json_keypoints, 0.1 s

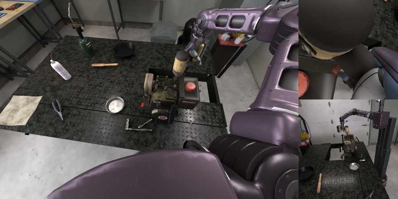R 504 -323 406, -41 -33 -85, 63 58 -52, 34, tips 13 -8 103, 17 53 102, 4 22 63, -8 22 63, -15 27 69. Base. Head -12 60. Camera 118 -20 808, 48 -10 -87, -21 -98 0
{"arm": {"points": [552.8, -284.0, 507.8, 486.8, -338.8, 419.7, 520.4, -307.8, 391.6], "thumb": [12.9, -8.5, 102.6], "index": [17.4, 53.3, 102.3], "middle": [4.3, 22.2, 62.6], "ring": [-7.6, 22.1, 62.8], "little": [-15.1, 27.1, 69.2]}, "base": [0.0, 0.0, 0.000], "head": [-0.211, 1.052]}

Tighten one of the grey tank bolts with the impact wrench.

{"arm": {"points": [551.1, -281.4, 508.2, 488.5, -334.2, 417.6, 516.4, -308.6, 394.3], "thumb": [12.7, -8.9, 102.8], "index": [16.4, 33.3, 92.3], "middle": [4.3, 22.4, 56.4], "ring": [-8.2, 22.8, 55.2], "little": [-10.1, 27.8, 65.0]}, "base": [0.0, 0.1, 0.000]}
